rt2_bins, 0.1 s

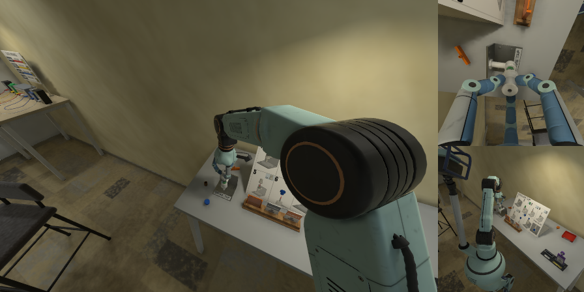R 476 259 156, -1 1 -100, -79 62 1, 21, tips 0 -20 146, 14 8 146, -17 9 146. Base. Camera 57 223 666, 76 11 -65, 15 -99 0

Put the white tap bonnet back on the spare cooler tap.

0 128 128 123 128 128 128 243 128 128 128 128 128 128 128 128 128 128 128 128
